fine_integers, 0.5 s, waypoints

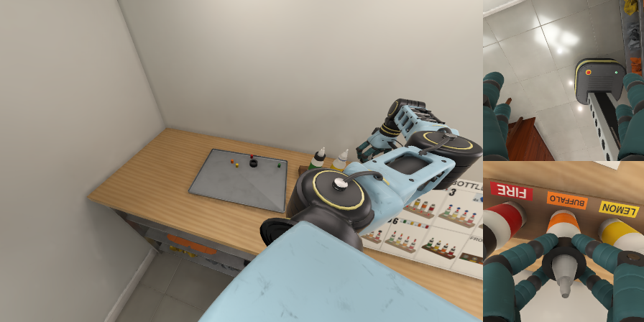R -48 -774 158, 1 -1 -100, 81 59 0, 12, tips 20 -13 129, 19 16 130, -19 20 131, -19 -19 130. L 454 343 264, 0 0 -100, 0 -100 0, 112, tips 19 66 131, 19 -66 131, -19 -66 131, -19 66 131. Base. Head -54 44. Camera 99 -66 626, 42 -58 -70, -81 -58 0
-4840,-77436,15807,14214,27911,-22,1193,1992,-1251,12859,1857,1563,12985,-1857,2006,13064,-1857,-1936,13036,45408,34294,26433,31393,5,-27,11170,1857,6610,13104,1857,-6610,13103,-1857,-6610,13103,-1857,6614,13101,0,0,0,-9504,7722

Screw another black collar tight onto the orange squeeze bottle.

-4856,-77472,15486,27787,14577,-31,0,1821,294,12104,1857,-1155,11490,-1857,-1108,11521,-1857,1068,11524,45403,34216,26469,31399,4,-42,11170,1857,6610,13104,1857,-6610,13103,-1857,-6610,13103,-1857,6613,13101,-24,-11,0,-9476,7724
